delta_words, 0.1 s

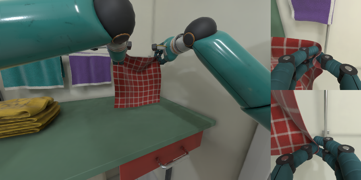R 116 -53 495, -21 13 97, -3 -99 13, 0, tips 0 -3 145, 12 4 147, -12 2 148. L -73 -47 413, -16 14 98, -3 -99 14, 0, tips 0 7 146, 12 -3 147, -12 -2 146. Base. Head -14 14. Camera 1088, 0 24 97, 100 0 0

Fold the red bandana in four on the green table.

R tipaway 0t500523486i500482491m500481490 Lt500476486i500520489m500518490 B500500500
